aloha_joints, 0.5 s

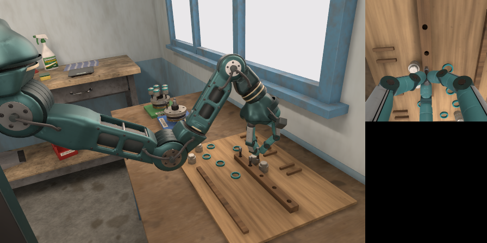R joints 1 52 91 -19 -106 -162, 616 -40 104, 0 0 -100, -87 49 0, 4, tips 0 -9 152, 10 6 152, -9 5 152. Torso joints 473. Base. Camera 286 -580 498, 20 88 -43, 96 -27 -10
[0.012, 0.909, 1.596, -0.326, -1.856, -2.835, 0.03, 0.000, -0.009, 0.152, 0.010, 0.006, 0.152, -0.009, 0.005, 0.152, 0.473, 0.000, 0.000, 0.000]

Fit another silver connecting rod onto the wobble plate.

[-0.212, 0.996, 1.564, -0.371, -1.918, -2.819, 0.00, 0.000, 0.005, 0.144, -0.007, -0.004, 0.141, 0.007, -0.004, 0.141, 0.473, 0.000, 0.000, 0.000]
